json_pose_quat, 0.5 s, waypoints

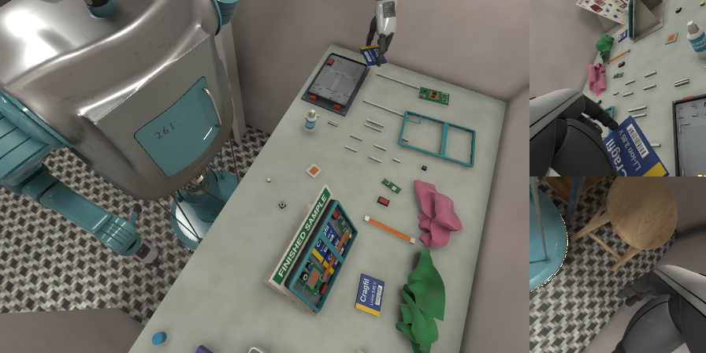R 92 -304 713, -58 -24 -78, 79 5 -61, 96, tips 15 -12 123, 21 106 124, 4 106 125. L 344 600 991, 6 1 -100, -73 69 -3, 55, tips 16 1 125, 15 -94 126, 6 -43 68. Base. Camera 511 -164 1544, -28 34 -90, 79 61 -2
{"right": {"position": [0.092, -0.304, 0.713], "rotation": [0.149, -0.623, -0.708, 0.298], "gripper": 0.096, "thumb": [0.015, -0.012, 0.123], "index": [0.021, 0.106, 0.124], "middle": [0.004, 0.106, 0.125]}, "left": {"position": [0.344, 0.600, 0.991], "rotation": [0.028, -0.395, 0.918, -0.006], "gripper": 0.055, "thumb": [0.016, 0.001, 0.125], "index": [0.015, -0.094, 0.126], "middle": [0.006, -0.043, 0.068]}, "base": [0.000, 0.000, 0.000]}

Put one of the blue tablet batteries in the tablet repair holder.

{"left": {"position": [0.258, 0.555, 0.987], "rotation": [0.006, -0.146, 0.989, -0.005], "gripper": 0.040, "thumb": [0.016, -0.005, 0.125], "index": [0.016, -0.089, 0.126]}}
